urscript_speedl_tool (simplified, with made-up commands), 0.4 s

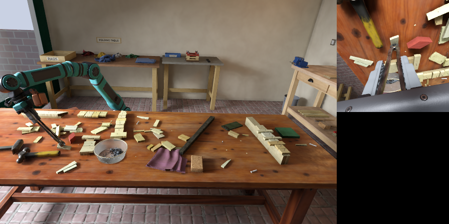R -704 566 1024, 38 92 6, -13 -1 99, 30. Base. Camera 1543, 2 44 90, 100 -4 0

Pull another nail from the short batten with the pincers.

speedl(in_tool([-0.119, 0.000, -0.017, 0.01, 0.49, 0.00]), a=5)
rq_move(255)
set_base([0.000, 0.000, -0.002])
